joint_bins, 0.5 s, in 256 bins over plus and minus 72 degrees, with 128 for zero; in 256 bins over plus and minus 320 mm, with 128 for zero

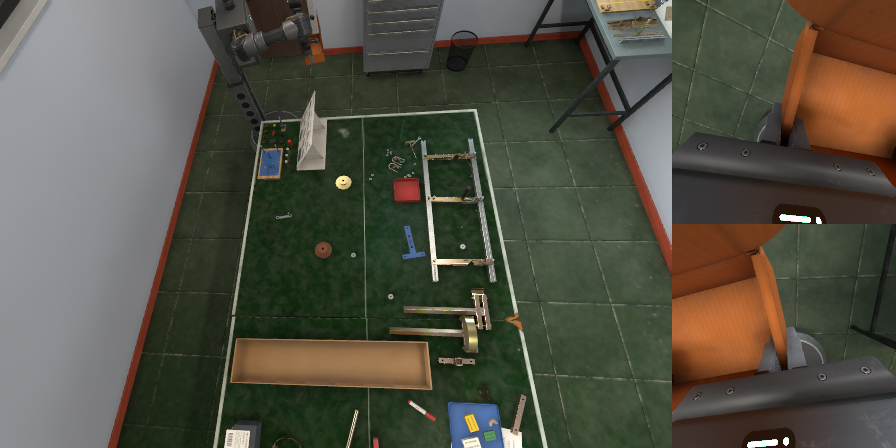R joints 101 7 -115 113 -68 -10 16, 476 -73 162, 21 -1 -98, -4 -100 0, 9. L joints 98 19 -112 117 -71 -13 4, 484 137 162, 20 0 -98, -4 -100 0, 9. Torso joints 758. Base. Camera 411 -1942 1584, -2 38 -93, 97 -20 -10

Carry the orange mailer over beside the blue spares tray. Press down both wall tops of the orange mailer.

128 128 128 128 128 128 127 13 128 128 128 128 128 128 128 0 128 128 128 128
